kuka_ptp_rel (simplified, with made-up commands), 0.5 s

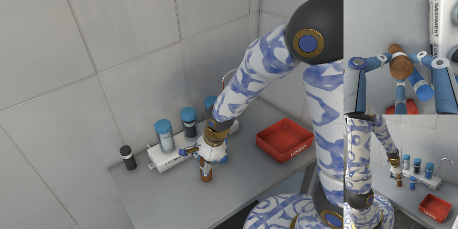R joints -12 12 0 137 -1 14 56, 425 83 82, 28 6 -96, 71 -68 16, 34, tips 0 -26 145, 21 12 144, -21 12 144. Torso joints 522. Base. Camera -49 367 756, 72 -30 -63, -50 -85 -15

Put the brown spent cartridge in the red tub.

PTP_REL {A1 2.44, A2 -7.91, A3 -4.99, A4 -0.97, A5 -0.13, A6 10.52, A7 3.92}
GRIP(18.9)
